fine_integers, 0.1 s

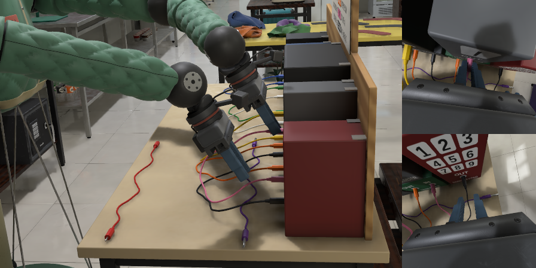R 842 -542 120, 50 0 -87, 0 -100 0, 23. L 902 -391 160, 48 1 -88, 1 -100 -1, 11. Base. Camera 946 -1605 567, -16 93 -32, 99 15 -7
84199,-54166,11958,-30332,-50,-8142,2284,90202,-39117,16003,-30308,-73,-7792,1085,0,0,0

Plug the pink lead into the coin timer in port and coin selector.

84222,-54187,11941,-30336,-51,-8131,2284,90567,-39174,16008,-30337,-23,-8031,0,17,3,-1
